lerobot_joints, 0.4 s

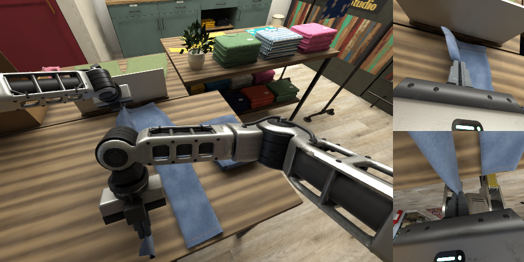R joints 62 -9 -88 93 89 -96 82, 189 115 931, -42 -7 -90, 34 -94 -9, 4. L joints 86 45 -106 86 49 -58 80, 611 293 944, 58 20 -79, 34 -94 0, 4. Torso joints 471. Base. Head 0 49. Camera 118 0 1342, 66 0 -75, 0 -100 0
{"right_j1.pos": 62.4, "right_j2.pos": -8.8, "right_j3.pos": -87.8, "right_j4.pos": 93.2, "right_j5.pos": 88.6, "right_j6.pos": -96.4, "right_j7.pos": 82.0, "right_grip.pos": 3, "left_j1.pos": 85.9, "left_j2.pos": 44.6, "left_j3.pos": -106.1, "left_j4.pos": 85.8, "left_j5.pos": 48.6, "left_j6.pos": -57.5, "left_j7.pos": 79.7, "left_grip.pos": 4, "t1.pos": 471.2, "forward.pos": 0.0, "left.pos": 0.0, "turn_left.pos": 0.0, "pan.pos": -0.1, "tilt.pos": 48.6}

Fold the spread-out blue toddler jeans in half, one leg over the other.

{"right_j1.pos": 62.3, "right_j2.pos": -6.9, "right_j3.pos": -87.7, "right_j4.pos": 94.8, "right_j5.pos": 88.4, "right_j6.pos": -96.1, "right_j7.pos": 81.4, "right_grip.pos": 3, "left_j1.pos": 85.7, "left_j2.pos": 43.4, "left_j3.pos": -105.9, "left_j4.pos": 85.3, "left_j5.pos": 48.3, "left_j6.pos": -58.2, "left_j7.pos": 80.2, "left_grip.pos": 3, "t1.pos": 471.3, "forward.pos": 0.0, "left.pos": 0.0, "turn_left.pos": 0.0, "pan.pos": 0.1, "tilt.pos": 48.6}
